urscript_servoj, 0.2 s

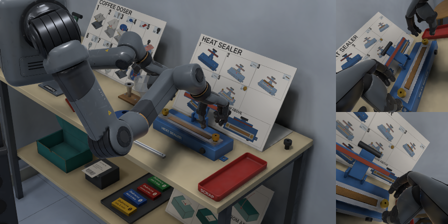R joints 15 21 -35 99 4 -68 38, 576 -112 127, 0 0 -100, 99 10 0, 42, tips 17 17 123, 26 76 125, 6 76 124, -13 40 67. L joints 0 20 -35 115 -2 -69 31, 494 100 133, 1 -1 -100, -98 19 -2, 42, tips 17 -17 123, 26 -76 125, 6 -76 125, -13 -40 67. Torso joints 776. Base. Camera -170 -1378 1001, 37 79 -50, 91 -41 2
servoj([0.2552, 0.3696, -0.6143, 1.7319, 0.0679, -1.1846, 0.6608]) # right
rq_move(143) # right
set_thumb([0.017, 0.017, 0.123]) # right
set_index([0.026, 0.076, 0.125]) # right
set_middle([0.006, 0.076, 0.124]) # right
set_ring([-0.013, 0.040, 0.067]) # right
servoj([-0.0005, 0.3445, -0.6168, 1.9999, -0.0429, -1.2083, 0.5429]) # left
rq_move(143) # left
set_thumb([0.017, -0.017, 0.123]) # left
set_index([0.026, -0.076, 0.125]) # left
set_middle([0.006, -0.076, 0.125]) # left
set_ring([-0.013, -0.040, 0.067]) # left
set_torso([0.776])
set_base([0.000, 0.000, 0.0000])

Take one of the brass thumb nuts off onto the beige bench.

servoj([0.2547, 0.3681, -0.6155, 1.7216, 0.0651, -1.1738, 0.6619]) # right
rq_move(142) # right
set_thumb([0.017, 0.018, 0.123]) # right
set_index([0.026, 0.075, 0.125]) # right
servoj([0.0010, 0.3480, -0.6170, 1.9900, -0.0341, -1.1940, 0.5335]) # left
set_middle([0.006, -0.075, 0.124]) # left
set_ring([-0.013, -0.041, 0.067]) # left
